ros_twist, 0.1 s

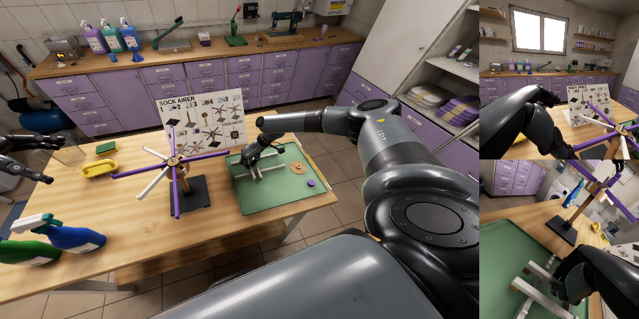R 561 -240 58, 0 0 -100, 7 100 0, 5, tips 17 35 123, 24 57 125, 6 57 124, -13 41 58. L 539 333 378, 7 -69 -72, -99 7 -15, 96, tips 17 13 122, 29 -106 123, 6 -107 125, -18 -107 121. Base. Head -20 52. Camera 122 -26 715, 58 -21 -78, -34 -94 0

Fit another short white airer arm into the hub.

right_twist: {linear: {x: 0.001, y: -0.001, z: 0.191}, angular: {x: 0.00, y: -0.01, z: -0.22}}
right_gripper: {position: 0.000}
right_thumb: {thumb_x: 0.000, thumb_y: 0.000, thumb_z: 0.000}
right_index: {index_x: 0.000, index_y: 0.000, index_z: 0.000}
right_middle: {middle_x: 0.000, middle_y: 0.000, middle_z: 0.000}
right_ring: {ring_x: 0.000, ring_y: 0.000, ring_z: 0.000}
left_twist: {linear: {x: 0.000, y: 0.000, z: 0.000}, angular: {x: 0.00, y: 0.00, z: 0.00}}
left_gripper: {position: 0.096}
left_thumb: {thumb_x: 0.000, thumb_y: 0.000, thumb_z: 0.000}
left_index: {index_x: 0.000, index_y: 0.000, index_z: 0.000}
left_middle: {middle_x: 0.000, middle_y: 0.000, middle_z: 0.000}
left_ring: {ring_x: 0.000, ring_y: 0.000, ring_z: 0.000}
cmd_vel: {linear: {x: 0.000, y: 0.000}, angular: {z: 0.00}}
head: {pan: 0.00, tilt: 0.00}
